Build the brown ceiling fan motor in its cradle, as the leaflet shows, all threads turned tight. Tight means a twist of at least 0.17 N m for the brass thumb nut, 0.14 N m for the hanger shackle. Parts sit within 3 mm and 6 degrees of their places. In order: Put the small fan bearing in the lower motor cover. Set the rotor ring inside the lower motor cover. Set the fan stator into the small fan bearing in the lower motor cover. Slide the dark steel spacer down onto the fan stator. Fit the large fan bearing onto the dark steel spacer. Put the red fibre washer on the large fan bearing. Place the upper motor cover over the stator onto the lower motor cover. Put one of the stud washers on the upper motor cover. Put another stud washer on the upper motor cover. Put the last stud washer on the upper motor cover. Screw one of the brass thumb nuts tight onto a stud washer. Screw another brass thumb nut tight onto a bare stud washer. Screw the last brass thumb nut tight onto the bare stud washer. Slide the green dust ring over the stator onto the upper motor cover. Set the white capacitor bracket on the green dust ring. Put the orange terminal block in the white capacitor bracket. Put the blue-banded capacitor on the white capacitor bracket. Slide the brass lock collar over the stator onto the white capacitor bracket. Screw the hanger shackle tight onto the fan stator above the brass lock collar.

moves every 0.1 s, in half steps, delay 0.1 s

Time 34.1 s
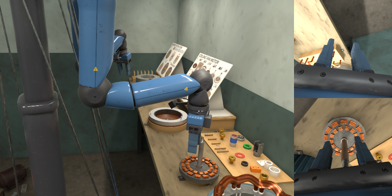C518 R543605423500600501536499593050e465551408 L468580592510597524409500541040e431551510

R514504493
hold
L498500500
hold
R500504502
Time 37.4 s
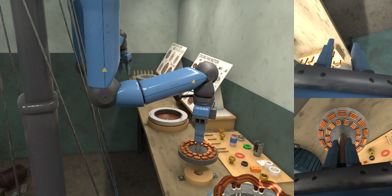C518 R546598429500600499530501595016e470551409 L468579592510597524409499541040e431551510

R485482585500476500500
R482484594502474500500
R482484594502474500500
R482482594500474500500
R484482595500476498500
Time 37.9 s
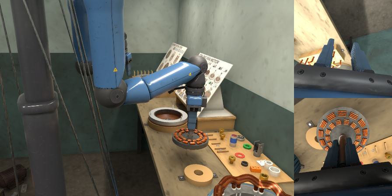C518 R543597451500600500509500600016e475551411 L468580592510597524409499541040e431551510

R484482595500476498500
R483482593502474500500
R482482594502474500500
R484482595500474500500
R484482595500474500500
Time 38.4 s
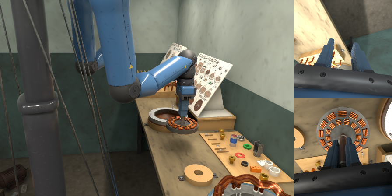C518 R539595477500600500485500599016e484550420 L468580592510597524409499541040e431551510

R484482595502474498500
R484482595502476498500
R483480593500476500500
R483480593500474500500
R485480593502474498500
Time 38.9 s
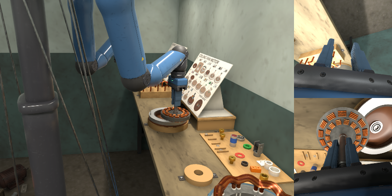C518 R535594504500600499461501592016e491545437 L468580592510597524409499541040e431551510

R483480591502476500500
R485480583500478500500
R490482563500482498500
R492486543500486498500
R496494528500492500500
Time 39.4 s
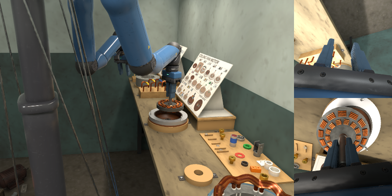C518 R531592527500600500441501581016e496536455 L468580592510597524409499541040e431551510

R496502519502496500500
R498520510
R499534504
R498530500
R498514500
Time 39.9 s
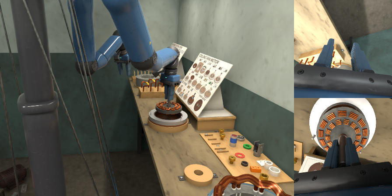C518 R530599532500600500438500578016e497533460 L468580592510597524409499541040e431551510

R500500498
hold
hold
hold
hold
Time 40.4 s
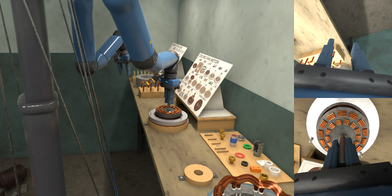C518 R530603532500600500438500578016e497533460 L468580592510597524409499541040e431551510

R498488500
hold
R496486499
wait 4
R498490498
R498494498
R498496498
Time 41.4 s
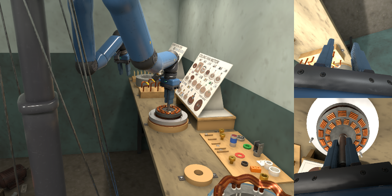C518 R530603532500600500438500578016e497533460 L468580592510597524409499541040e431551510

R498498498
R498498500
R498496500
R498496500
R498498498
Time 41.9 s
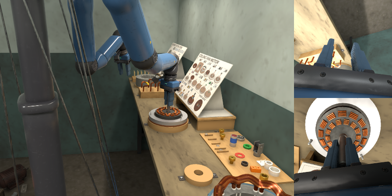C518 R530605532500600500438500578016e497533460 L468580592510597524409499541040e431551510

R498498498
R498496500
R498496500
R498496500
R498496500
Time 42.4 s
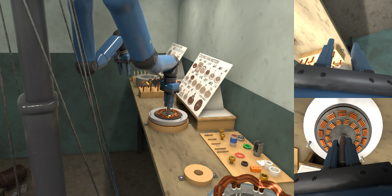C518 R530608532500600500438500578016e497532461 L468580592510597524409499541040e431551510

R498498500
R498498500
R498500498
hold
hold
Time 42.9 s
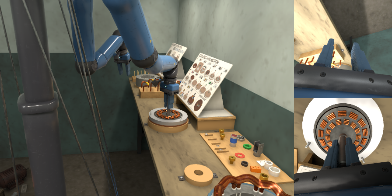C518 R530609532500600500438500578016e497531461 L468580592510597524409499541040e431551510

R500490500
hold
hold
hold
R498488498
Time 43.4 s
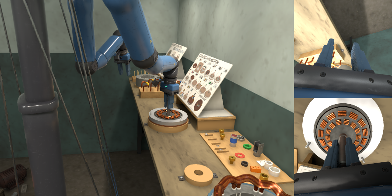C518 R530609532500600500438500578016e497532461 L468580592510597524409499541040e431551510

R498488498500500500500
hold
hold
R498488500500500500516
R498498500
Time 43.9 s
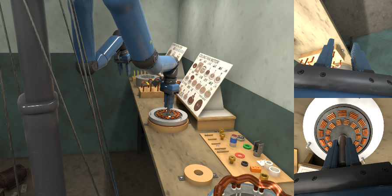C518 R530609532500600500438500578016e497532461 L468580592510597524409499541040e431551510

hold
hold
hold
hold
hold
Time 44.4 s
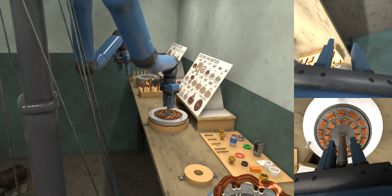C518 R530609532500600500438500578032e497532461 L468580592510597524409499541040e431551510

R500494498
R498484498
R490476491
R477472482
R472478469
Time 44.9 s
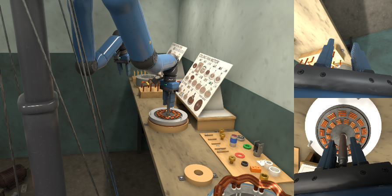C518 R529606531500600500438500578032e496533460 L468580592510597524409499541040e431551510

R476490453
R492498437
R516498424
R531498417
R536498416
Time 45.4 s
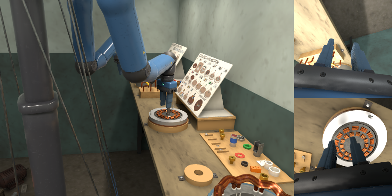C518 R526602517500600500438500578032e491543445 L468580592510597524409499541040e431551510

R528498431
R519498453
R510498476
hold
R500500500
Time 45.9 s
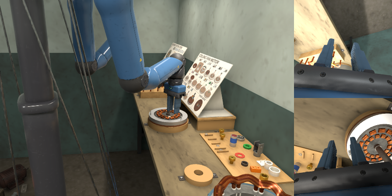C518 R533602501500600500438500578032e489547434 L468580592510597524409499541040e431551510

R500500500
hold
hold
hold
R500500500
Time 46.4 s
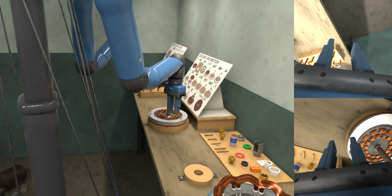C518 R533602500500600500438500578032e489547433 L468580592510597524409499541040e431551510

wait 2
B500499501
B500495509
B500489522
B500481536
B500474548
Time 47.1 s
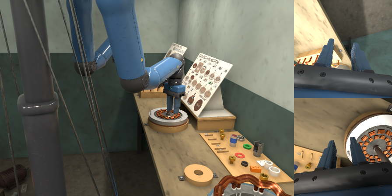C518 R532602502500600500436500576032e491547433 L464580591509597524408499538040e430551508

B501468558
B501464565
B502462570
R495502497 B502460573
L484498490500500498500 B501463568
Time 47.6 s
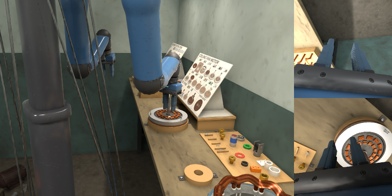C518 R528603508499600500420500560032e501547429 L442580580503597525401499516040e426551488

L479494485 B500467563
B500472555
B500477545
B501484532
B501491518
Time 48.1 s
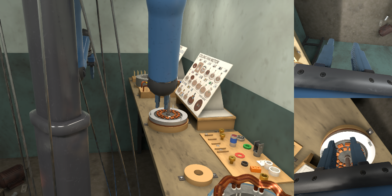C518 R519601510500600500408500540032e512548428 L419579559498596526400500493040e426551468

hold
hold
hold
hold
hold
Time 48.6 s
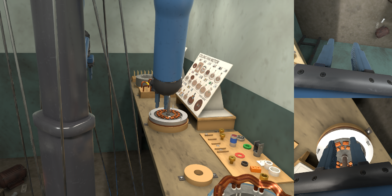C518 R519602512500600500407500537032e514548429 L417579559497597525401500490040e427551466

hold
hold
hold
hold
hold
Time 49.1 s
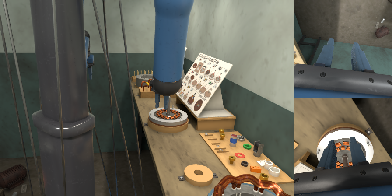C518 R520602512500600500407500537032e514548428 L418579559497597525401499490040e427551466

R510502484500508500510 L497500495
R528506469500516500500
R546512451500528500500
R564516437500538500500
R575518423500546500500
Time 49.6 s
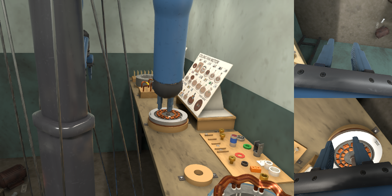C518 R525603506500600500412500548042e515549423 L417579558497597525401500490040e427551466

R581518416500550498500
R584520413500552498500
R586520413500552498500
R585520415498552500500
R587522415498552500500
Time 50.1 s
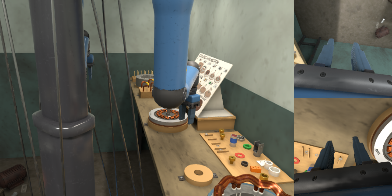C518 R548608483500600500445499583042e514551406 L417579558497597525401500490040e427551466

R590522414500554498500 L498502500
R588520413500554498500
R588520413498552498500
R586520413498552498500
R585520417498550498500
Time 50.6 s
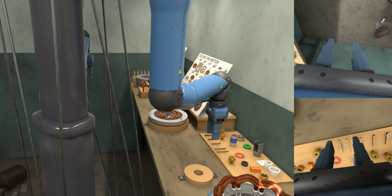C518 R572613460499600500493500600042e511551402 L417579558497597525401500490040e427551466

R580518422498546500500
R564514437498538500500
R548512453498528498500
R531510470498518498500
R517510481498512498500
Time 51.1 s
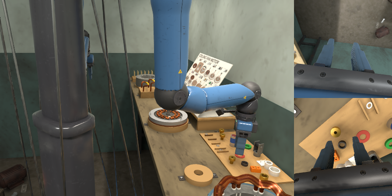C518 R592618440500600500533500594042e517551405 L418579558497597525401499490040e427551466

R509518488
R504522493
R501516496500500500500
hold
hold
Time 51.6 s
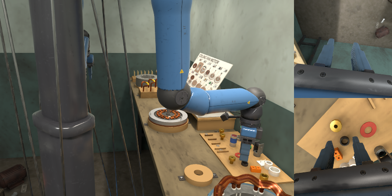C518 R594622438500600499537500593042e518551405 L417579558497597525401499490040e427551466

hold
hold
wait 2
R497502495
hold
R498502498
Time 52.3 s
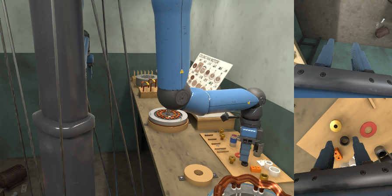C518 R593622438500600499537501593042e518551405 L417579558497597525401499490040e427551466

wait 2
R502516498502500500500
R504532501
R502532500
R500526498
R498514498
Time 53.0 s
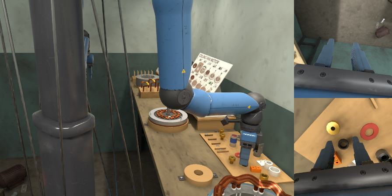C518 R594627439500600500537500593042e519551406 L417579558497597525401499490040e427551466

hold
hold
R499500496500498500476
hold
hold
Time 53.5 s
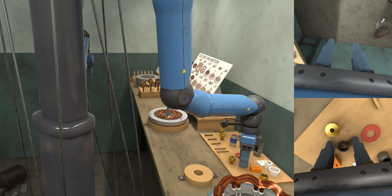C518 R594629439500600500536500593042e520551406 L417579558497597525401499490040e427551466

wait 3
R498502498500500500494
hold
hold
R498482498
R498462500
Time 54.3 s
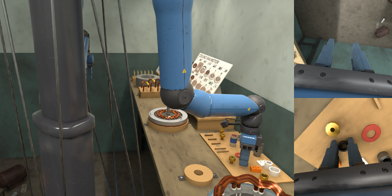C518 R594629439500600500536500593023e520551406 L417579558497597525401499490040e427551466

R490446508
R481436520
R472446533500490500500
R463464545502480500500
R450472565502474500500
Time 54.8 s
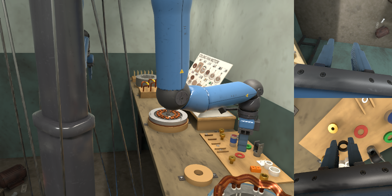C518 R591614443500600500533500594023e516551405 L417579558497597526401499490040e427551466

R438472584500470500500
R429472595500468502500
R426470598502468502500
R426468598502468500500
R426468600502466500500
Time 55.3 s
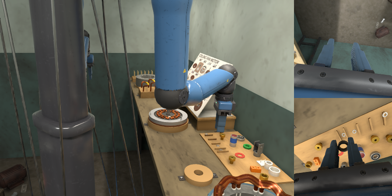C518 R574606467500600500506500600023e516551406 L417579558497597525401499490040e427551466

R426468600502466502500
R426470600502468502500
R426470600502468500500
R426468600500466500500
R425468602500466502500
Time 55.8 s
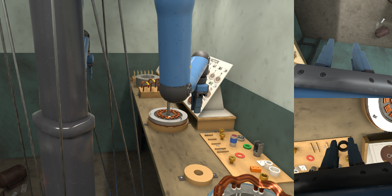C518 R553596498500600500471500596023e520549423 L417579558497597526401499490040e427551466

R426468600502468502500
R429468596502468500500
R432470589500470500500
R444474573502476500500
R459482552502482500500
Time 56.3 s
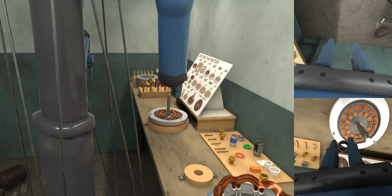C518 R535588523500600499446501584023e519543442 L417579559497597525401499490040e427551466

R475494529502488500500
R487504513
R495506503500498500500
R498502498
hold
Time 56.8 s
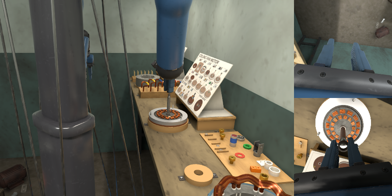C518 R529587531500600500438500578023e518539449 L417579558497597525401499490040e427551466

hold
hold
R497502495
R497504495
R499508496
R498510498
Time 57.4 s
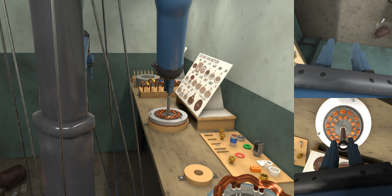C518 R529587531500600500438500578023e518539449 L417579558497597525401499490040e427551466

R498510498
R498510498
R497512495
R497510495
R498510498
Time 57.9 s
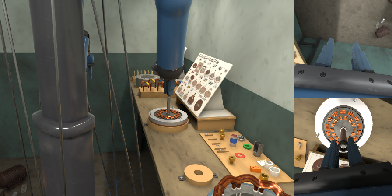C518 R529590531500600500438500578023e518539448 L417579559497597525401499490040e427551466

R498510498
R499510496
R499512496
R498512498
R498508498
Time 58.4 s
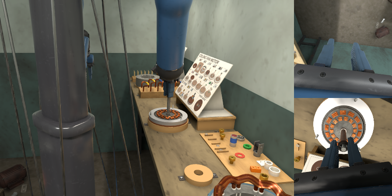C518 R529593531500600500438500578023e518539448 L417579558497597525401499490040e427551466

R497504497
hold
hold
hold
R499516496
R499530496
